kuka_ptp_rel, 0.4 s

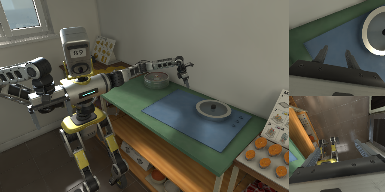R joints -22 140 50 88 -44 104 -145, 386 -254 1202, 0 0 -100, 0 -100 0, 110. L joints 106 113 -90 78 -107 85 21, 204 747 951, 17 28 -94, 85 -53 0, 56. Torso joints 359. Base. Camera 1093 -365 1641, -69 54 -49, 63 78 -4

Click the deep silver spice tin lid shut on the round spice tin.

L: PTP_REL {A1 -3.65, A2 -14.09, A3 -3.92, A4 -8.36, A5 2.20, A6 -7.75, A7 4.60}
